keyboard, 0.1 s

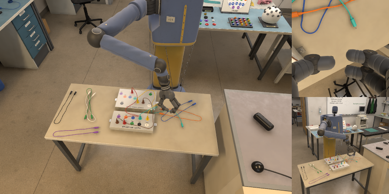R 167 1096 790, 21 90 -37, 82 -37 -43, 16, tips 0 -20 159, 15 18 160, -15 19 160. Base. Camera 1249, 0 77 64, 100 0 0

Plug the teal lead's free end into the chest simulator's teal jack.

> d14 f5 s1 i2 q6 j5
